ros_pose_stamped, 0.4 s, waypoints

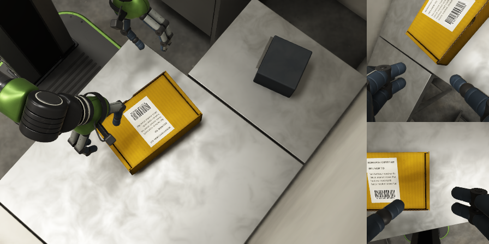R 471 -118 971, 16 -4 -99, -9 -100 3, 60, tips 0 -39 138, 12 38 139, -12 38 139. L 400 125 952, 63 -11 -77, -74 -38 -55, 59, tips 0 39 146, 12 -38 147, -12 -38 147. Base. Camera 764 -189 2030, -16 19 -97, 76 65 1
right_pose: {position: {x: 0.4713, y: -0.1182, z: 0.9706}, orientation: {x: 0.995, y: -0.045, z: 0.084, w: 0.016}}
right_gripper: {position: 0.0600}
right_thumb: {thumb_x: 0.0000, thumb_y: -0.0392, thumb_z: 0.1375}
right_index: {index_x: 0.0115, index_y: 0.0379, index_z: 0.1385}
right_middle: {middle_x: -0.0115, middle_y: 0.0379, middle_z: 0.1390}
left_pose: {position: {x: 0.3998, y: 0.1253, z: 0.9515}, orientation: {x: -0.772, y: 0.536, z: -0.309, w: 0.144}}
left_gripper: {position: 0.0594}
left_thumb: {thumb_x: 0.0000, thumb_y: 0.0390, thumb_z: 0.1456}
left_index: {index_x: 0.0115, index_y: -0.0376, index_z: 0.1468}
left_middle: {middle_x: -0.0115, middle_y: -0.0375, middle_z: 0.1468}
base: {forward: 0.0000, left: 0.0000, turn_left: 0.000}

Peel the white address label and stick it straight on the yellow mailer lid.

finished: true
